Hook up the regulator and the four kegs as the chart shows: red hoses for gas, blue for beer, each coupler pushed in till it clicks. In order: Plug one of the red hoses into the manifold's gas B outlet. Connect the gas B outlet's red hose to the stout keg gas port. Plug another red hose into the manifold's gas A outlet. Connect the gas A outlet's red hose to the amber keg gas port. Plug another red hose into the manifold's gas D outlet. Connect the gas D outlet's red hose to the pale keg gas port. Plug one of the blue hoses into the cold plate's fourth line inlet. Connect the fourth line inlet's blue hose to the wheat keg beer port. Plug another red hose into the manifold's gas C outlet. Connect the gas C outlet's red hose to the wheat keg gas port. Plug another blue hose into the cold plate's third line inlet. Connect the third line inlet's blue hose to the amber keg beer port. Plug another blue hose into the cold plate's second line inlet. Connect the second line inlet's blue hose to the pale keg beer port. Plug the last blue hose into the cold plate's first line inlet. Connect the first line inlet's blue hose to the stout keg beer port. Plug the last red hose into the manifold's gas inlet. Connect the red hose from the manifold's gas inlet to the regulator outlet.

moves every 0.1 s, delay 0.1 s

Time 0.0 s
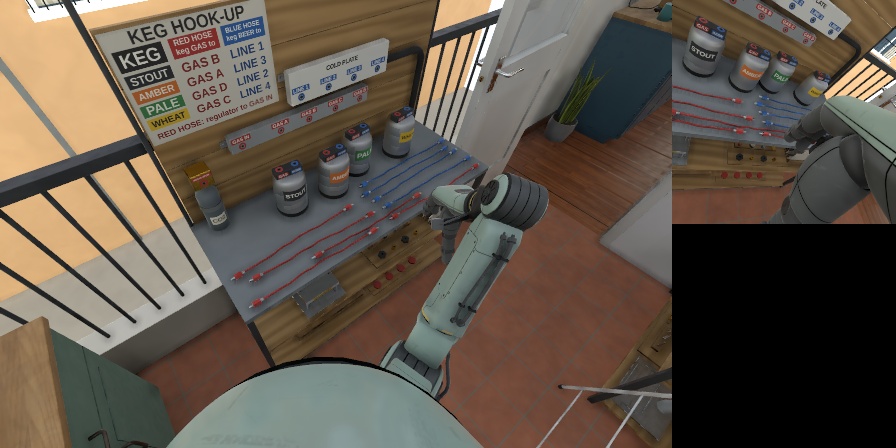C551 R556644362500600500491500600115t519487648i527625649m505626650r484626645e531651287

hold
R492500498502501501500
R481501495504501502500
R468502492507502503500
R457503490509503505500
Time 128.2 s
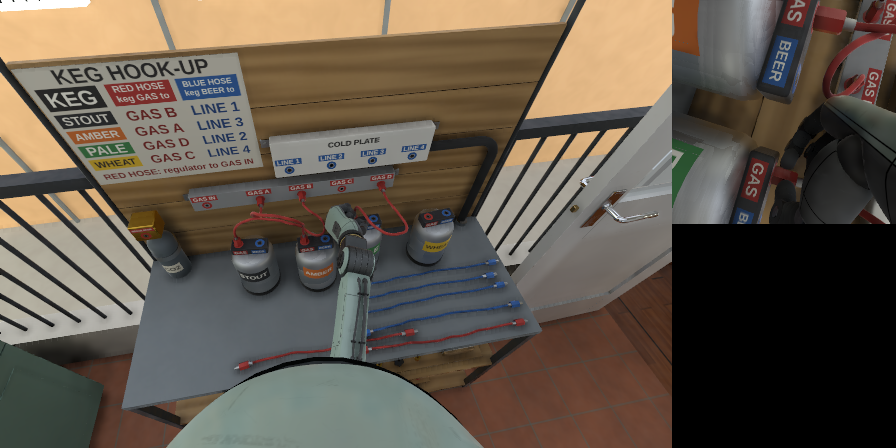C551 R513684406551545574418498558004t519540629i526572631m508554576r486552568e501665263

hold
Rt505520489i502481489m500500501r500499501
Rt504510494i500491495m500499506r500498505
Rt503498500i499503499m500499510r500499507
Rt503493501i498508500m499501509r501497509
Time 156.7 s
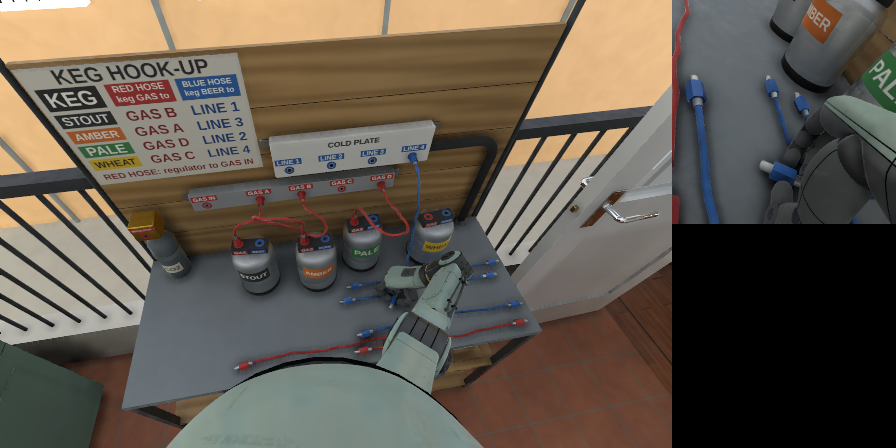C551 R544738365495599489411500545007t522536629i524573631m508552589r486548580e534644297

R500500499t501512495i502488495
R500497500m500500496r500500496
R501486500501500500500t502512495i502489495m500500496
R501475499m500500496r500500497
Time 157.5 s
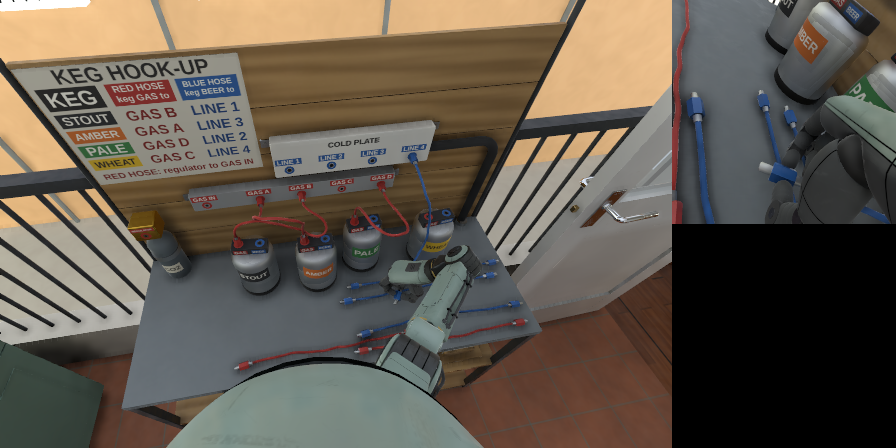C551 R547725363497600495411499545005t521538629i524571629m508553580r486549571e530651288

R516466489511501497500m500501497r500501497
R518463487514501496500
R521460485515501495500
R522456485516500495500r500502499
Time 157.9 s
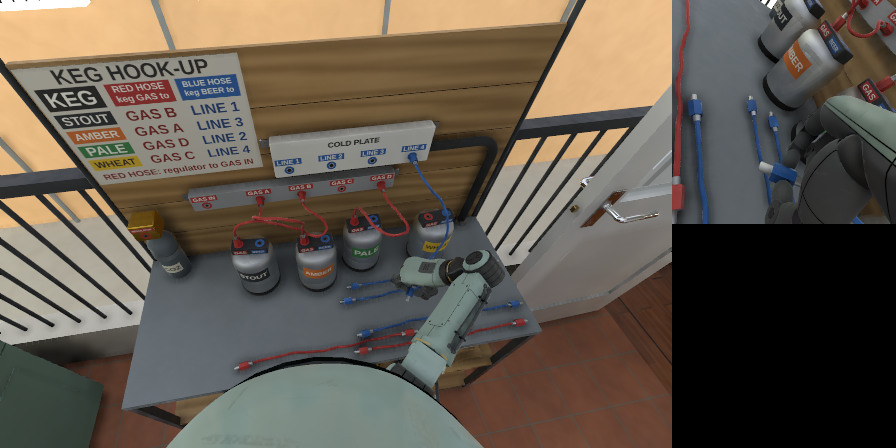C551 R553710359502599513411496546005t522538629i524571629m508553576r486550568e526657277

R523456489517500495500
R523457495517501494500
R522459502517501493500
R520461510517501492500
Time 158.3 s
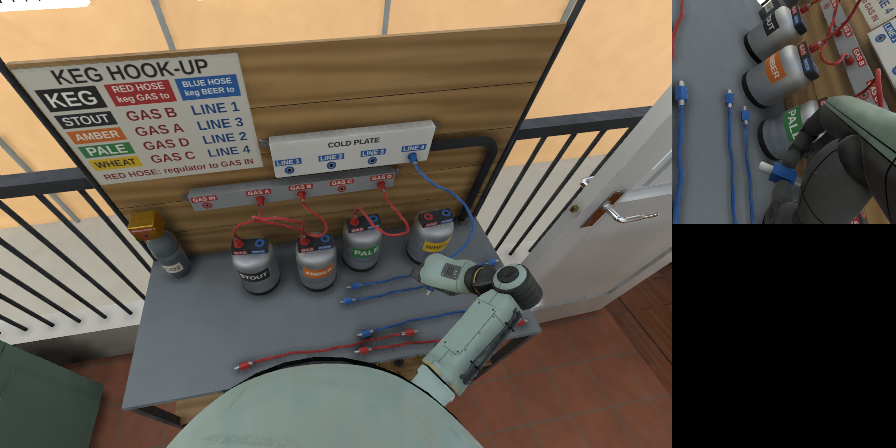C551 R564690356511592538411491545005t522538629i524571629m508554576r486552567e525660268

R519463519517500491500
R519466526517500491500
R518468530517501491500
R518468532517501491500
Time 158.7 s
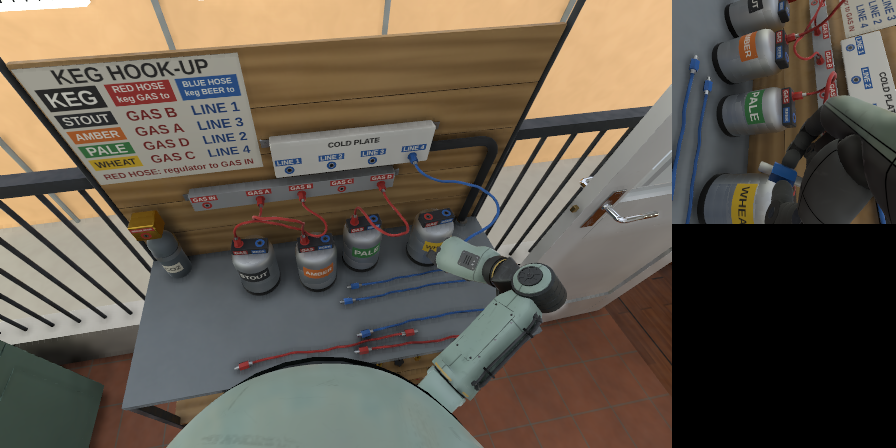C551 R573673364522577560410491544005t522538629i524571629m508554576r486552567e528659269

R517468534516501491500
R516472535516501491500
R514479539515500491500
R511487542513500492500
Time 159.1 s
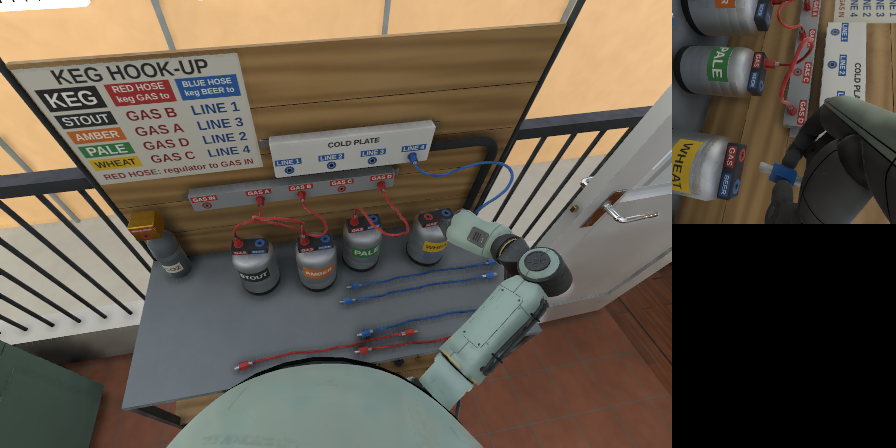C551 R581659380531557576410492543005t522538629i524571629m508554576r486552567e532656273

R507498544510501494500
R503507544507501496500
R500513543505500497500
R499517540503500498500
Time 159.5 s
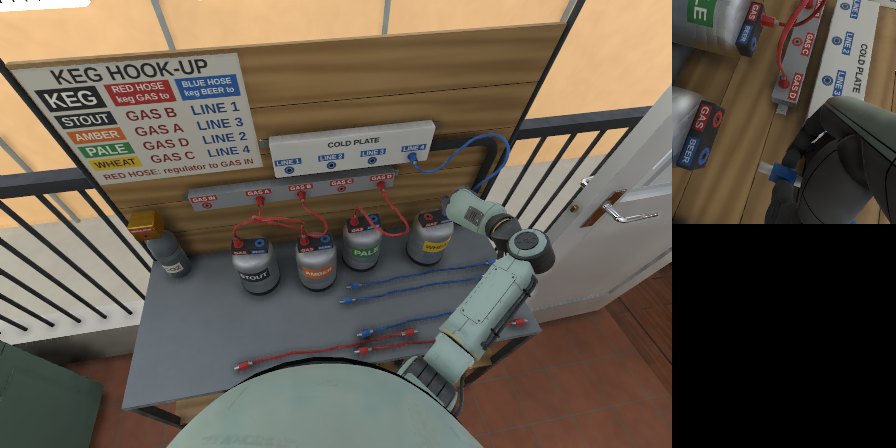C551 R585656400536542584409494542005t522538629i524571629m508554576r486552567e535652281

R498521534
R498523526501500499500
R499524515
R499521506
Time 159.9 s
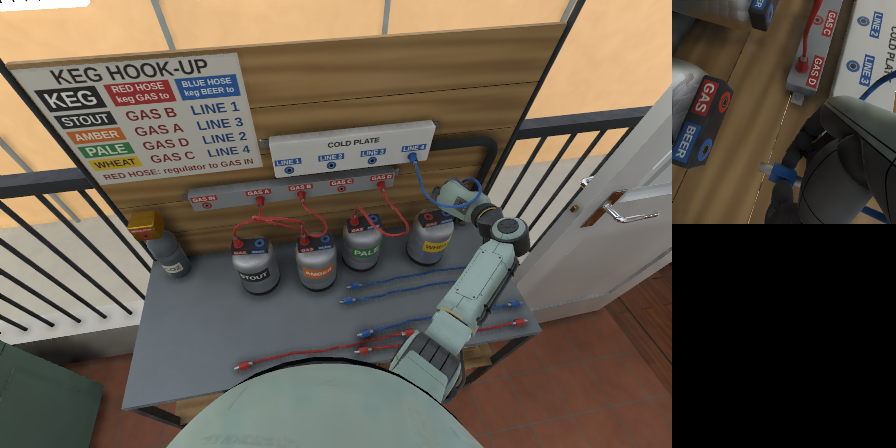C551 R584665415537538585409495542005t522538629i524570629m508554576r486552567e537647290

R499512501
hold
hold
hold
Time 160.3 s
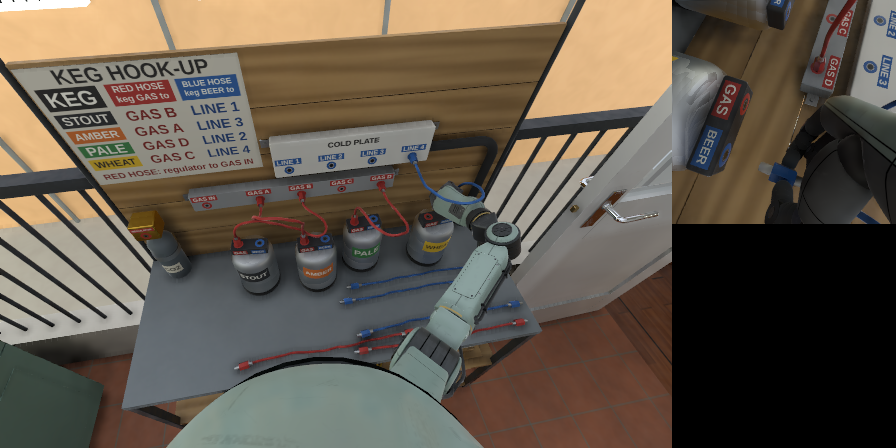C551 R584670417537538585409495542005t522538629i524570629m508554576r486552567e537646291

hold
hold
hold
hold
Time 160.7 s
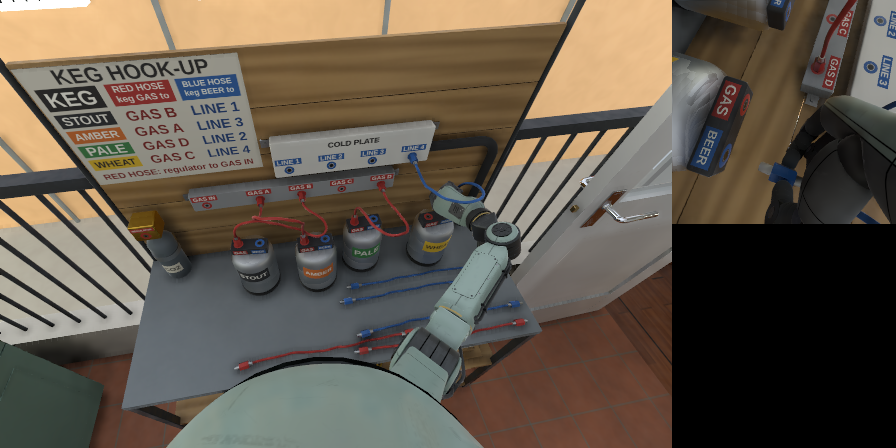C551 R584670417537538585409495542005t522538629i524570629m508554576r486552567e537646291

hold
hold
R500510500502501498500
R500520500503501497500
R499522500502500497500
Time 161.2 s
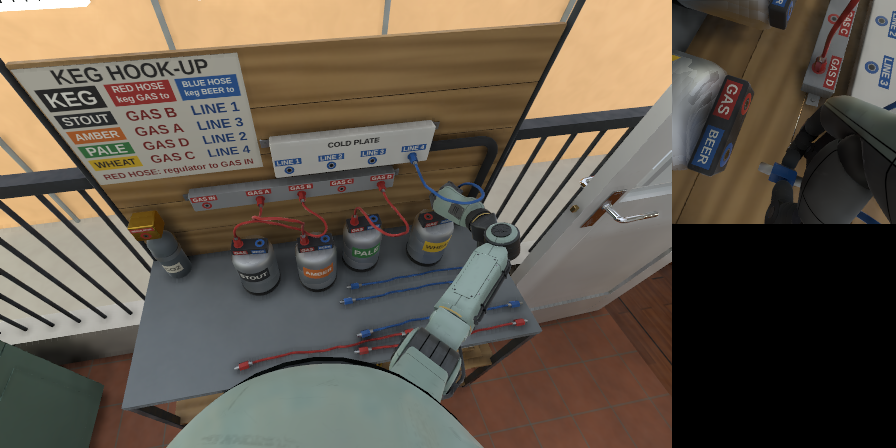C551 R584672417538536585409495542005t522538629i524570629m508554576r486552567e537646291

R499517500502500498500
R500512500
R500508500
R500505500500500501500
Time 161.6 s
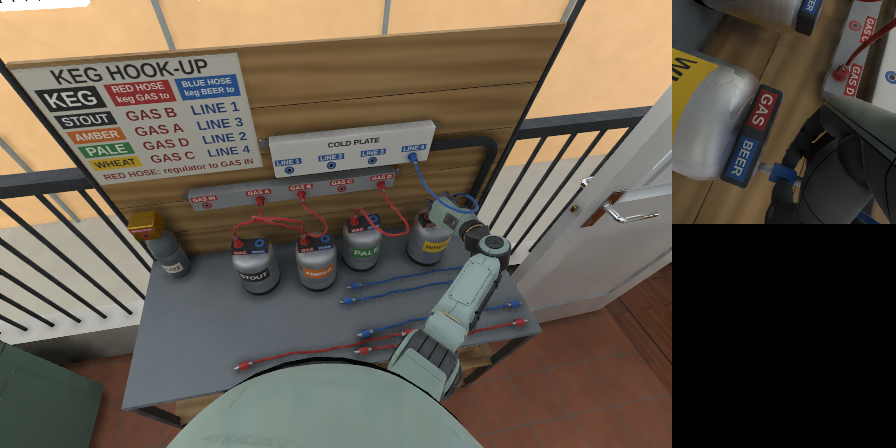C551 R584680417539533586409497542005t522538629i524570629m508554576r486552567e537647290

R500504499
R500504499500500501500
R500503500
hold
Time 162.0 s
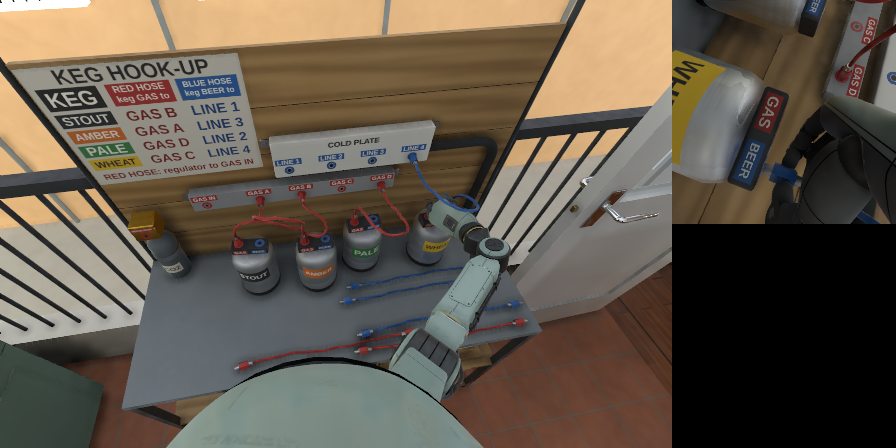C551 R584681417538533586409495542005t521538629i524570629m508554576r486552567e537646291

hold
R501504501498500501500
R501506501497500502500t502518491i503485493
R501508500498500502500t503520489i503483491
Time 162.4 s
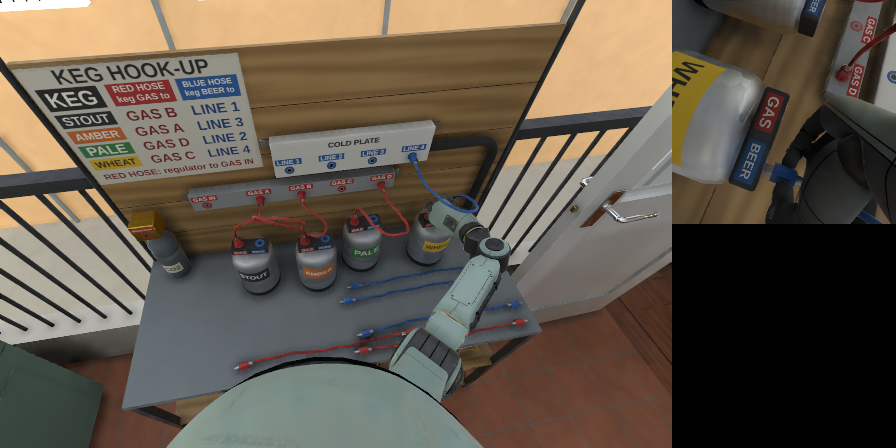C551 R585682417538534586409495542005t521538629i524570629m508554576r486552567e538646291

R501508500t503521489i503482491
R502510499499500501500
R502512498
R503512498500500500500
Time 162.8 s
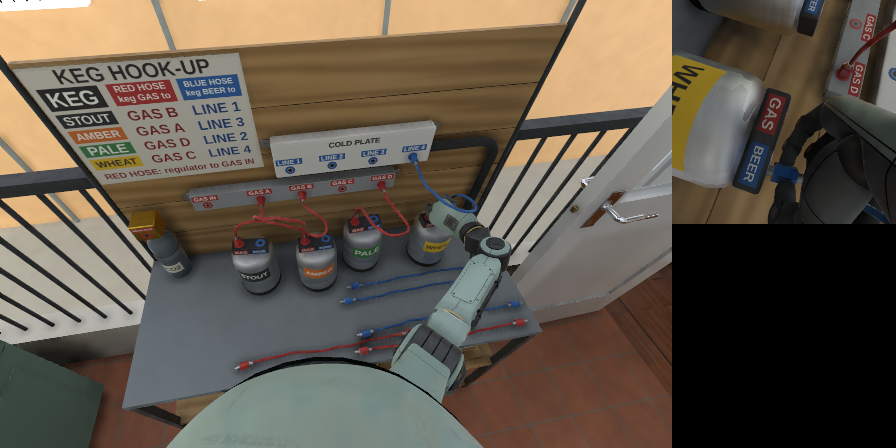C551 R585683418537536585410493542003t519540627i527571629m508554576r486552567e539645293

hold
R502507499
R501504499
R500502500499500499500
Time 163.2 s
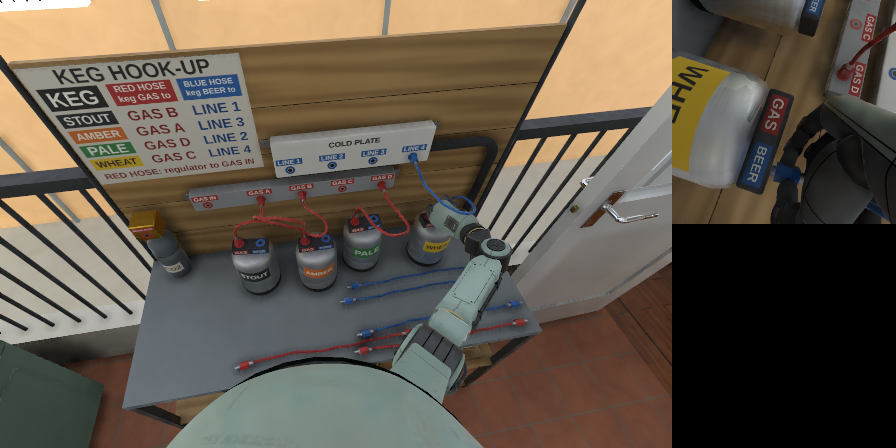C551 R585683417537536586410493542002t518540627i527571629m508554576r486552567e539645293

R500500500
hold
R500500500
hold
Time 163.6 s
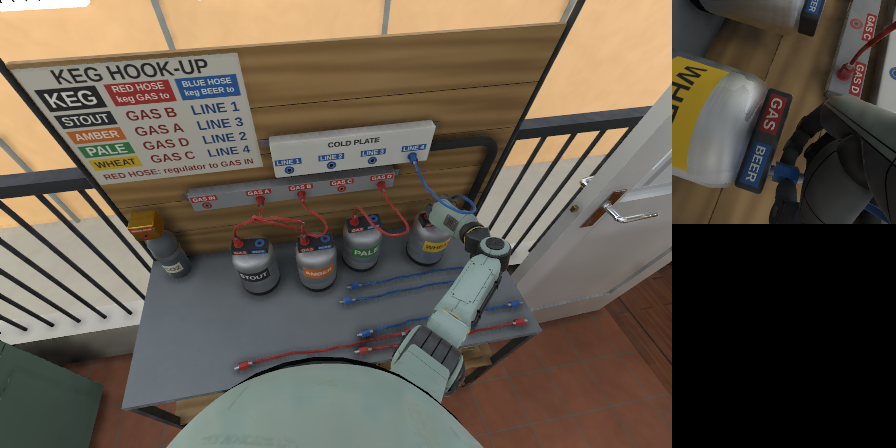C551 R585683417537536585410494542003t519540627i527570629m508554576r486552567e538645292

hold
R501502500500499503500
R502504500500499506500
R502506500499500504500
R501508500
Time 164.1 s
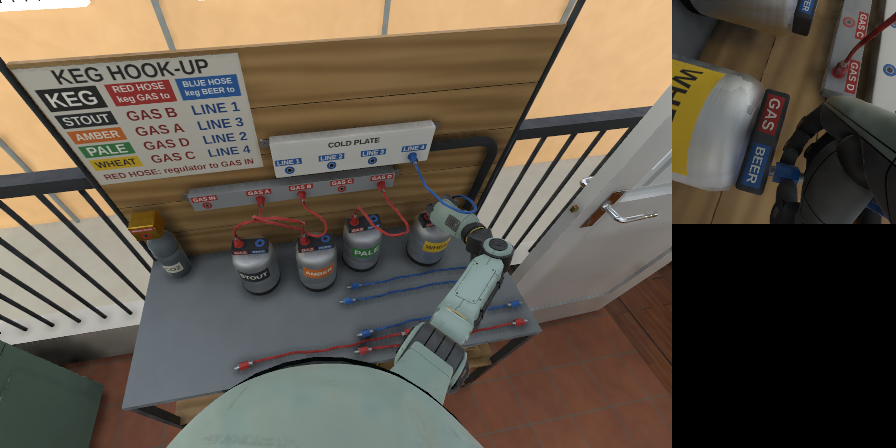C551 R585683417535538586410489542002t518540627i527570629m508554576r486552567e540644293

R501510500
R501511499499500499500
R502511499
R503511499
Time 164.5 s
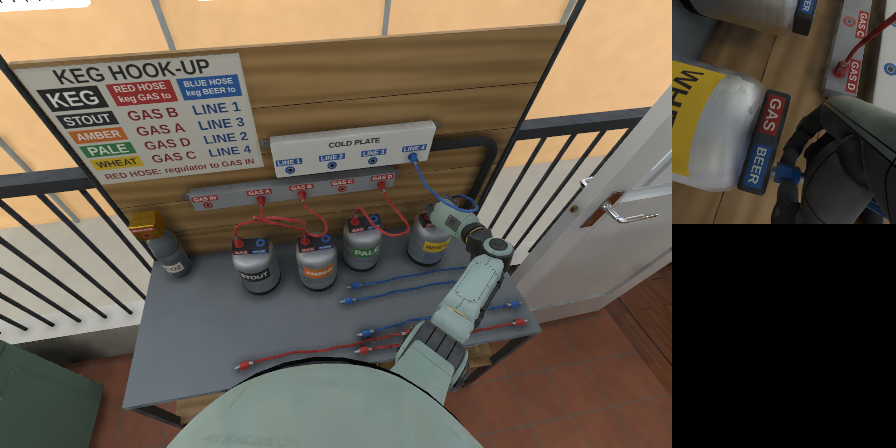C551 R585684418535538585410489542002t517541627i527571629m508554576r486552567e540644294

R502508499t507519491i502480490
R501505499
R501500500500500500500
R500497500
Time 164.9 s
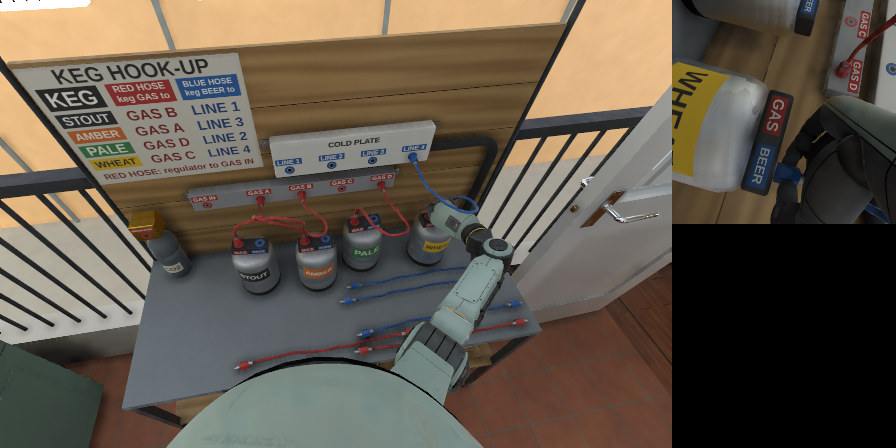C551 R585684417535539585410489542003t518540628i524570629m508554576r486552567e540644293

hold
R500497501
hold
R500498501
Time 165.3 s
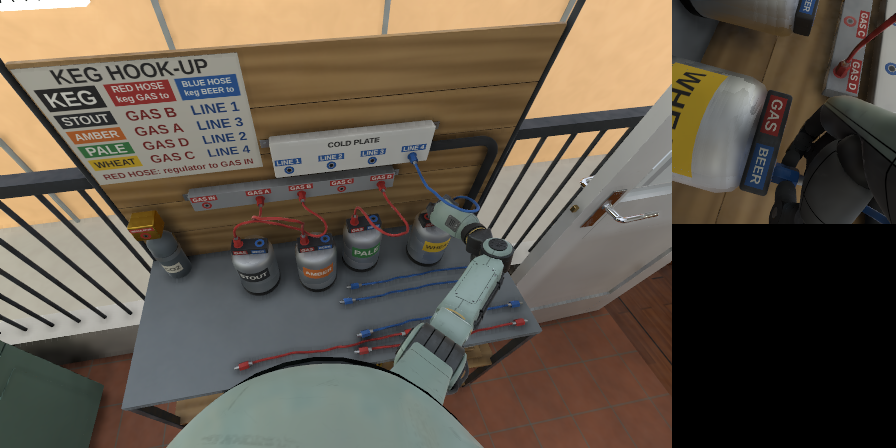C551 R585684417535539585410489542003t519539628i524570630m508554576r486552567e539644292

Rt504516493i503486493
R500499500t501506498i501495498
R500500500t500500499i499500500
Rt500499500i499500500
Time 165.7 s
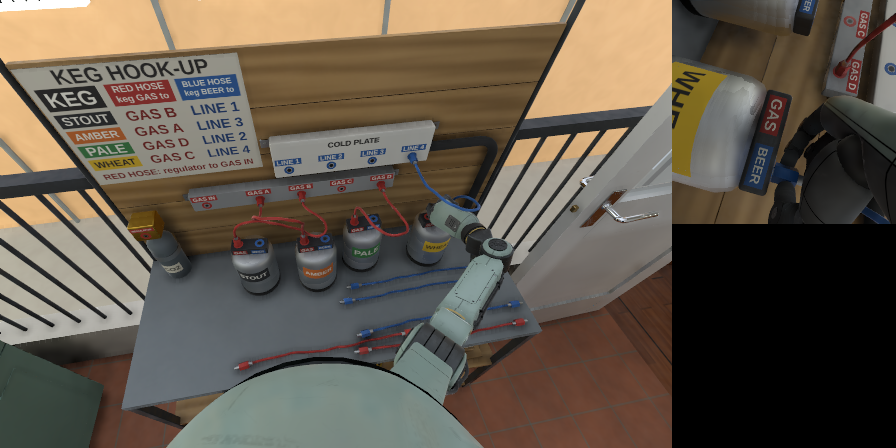C551 R585684417535539585410489542004t519538629i525570630m508554576r486552567e539644292

R500500500i499500500
R499495501499500497500t500499500i500500499
R499490501497500494500t500497499i500502499
R498489501496500494500t500494501i499507500m500499504r500498503
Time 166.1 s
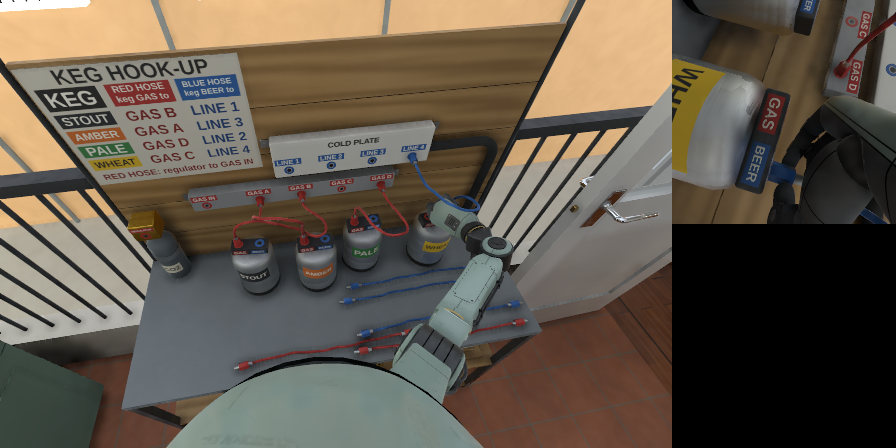C551 R585682417537538585410493542007t519537629i524572630m508554576r486552567e539645292

R498491501497500495500t502495500i499508500m500499508r500497507
R500495500498500497500t502499500i499505501m500499510r500497508
Rt503502499i500501500r500498508
Rm499500505r500499506
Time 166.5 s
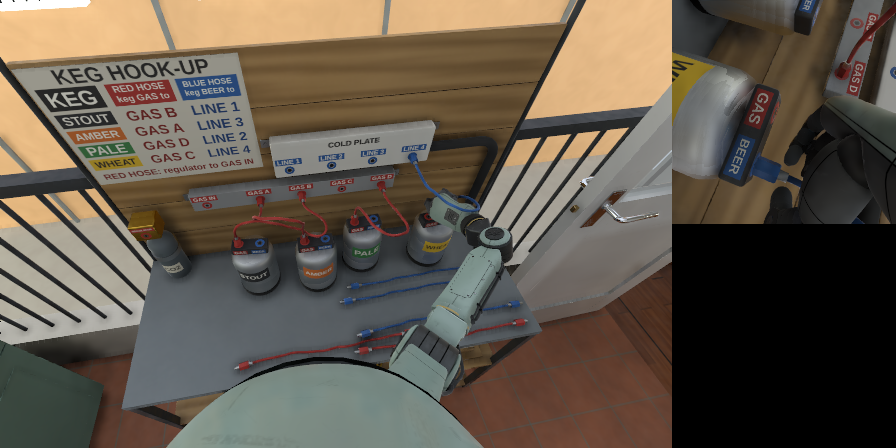C551 R585679417539539583409500542014t521532629i523579630m508552585r486549574e537646292

Rt501502500i500499500m499500503
Rm500500503
Rt500502500i500498500
Rt500504500i501495500
